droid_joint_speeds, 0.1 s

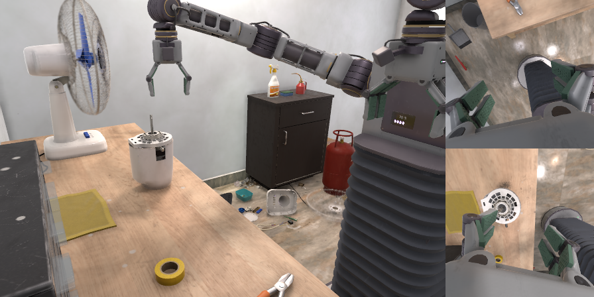R joints 120 50 -109 62 -75 102 120, 656 -460 310, 0 1 -100, -95 32 0, 90. L joints 120 47 -90 114 -62 101 -110, 437 135 322, 0 0 -100, 0 -100 0, 112. Torso joints 336. Camera 1003 439 490, -48 -80 -36, -86 51 0

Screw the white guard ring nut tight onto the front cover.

done
